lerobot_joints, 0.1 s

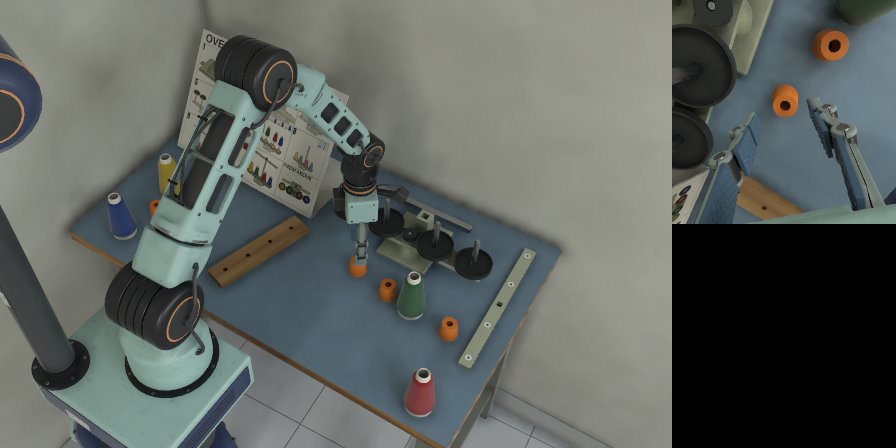R joints -2 44 -9 105 13 32 34, 512 -45 845, 0 0 -100, -76 -65 0, 55. Torso joints 396. Base. Camera -353 -582 2083, 54 37 -75, 56 -83 -1
{"j1.pos": -2.0, "j2.pos": 44.4, "j3.pos": -9.4, "j4.pos": 104.8, "j5.pos": 12.7, "j6.pos": 32.0, "j7.pos": 34.0, "grip.pos": 40, "t1.pos": 396.5, "forward.pos": 0.0, "left.pos": 0.0, "turn_left.pos": 0.0}

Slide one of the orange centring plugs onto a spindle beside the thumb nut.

{"j1.pos": -1.8, "j2.pos": 44.8, "j3.pos": -9.2, "j4.pos": 104.9, "j5.pos": 12.7, "j6.pos": 31.7, "j7.pos": 33.8, "grip.pos": 40, "t1.pos": 396.5, "forward.pos": 0.0, "left.pos": 0.0, "turn_left.pos": 0.0}
